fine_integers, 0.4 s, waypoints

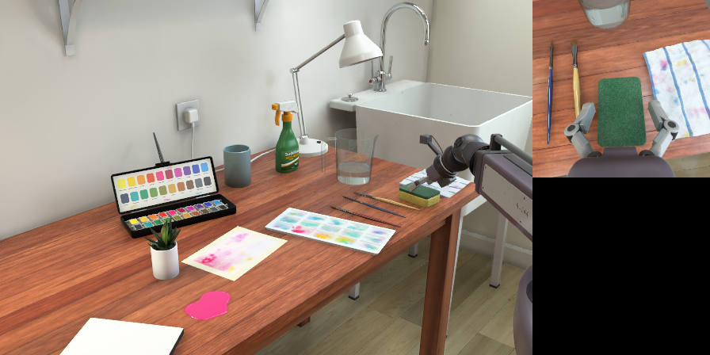R 346 -537 40, 59 -37 -72, -54 -84 -1, 70. Camera 296 933 613, 30 -89 -36, -95 -31 -2
34636,-53650,3970,26252,-7702,10686,7000

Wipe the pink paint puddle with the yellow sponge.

34565,-53585,2137,27252,-7976,8858,7000
